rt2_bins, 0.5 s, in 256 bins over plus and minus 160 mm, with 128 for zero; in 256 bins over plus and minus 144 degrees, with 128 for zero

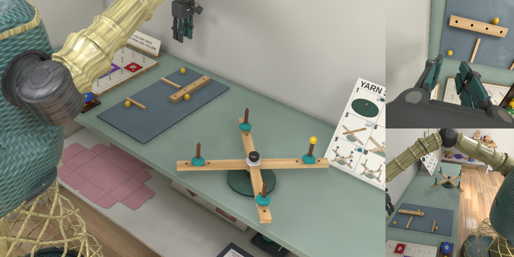R 900 101 182, -1 0 -100, -100 9 1, 38. Base. Camera -489 -1147 1109, 61 52 -60, 66 -75 2

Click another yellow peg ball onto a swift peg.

0 127 125 53 128 128 109 168 128 128 128
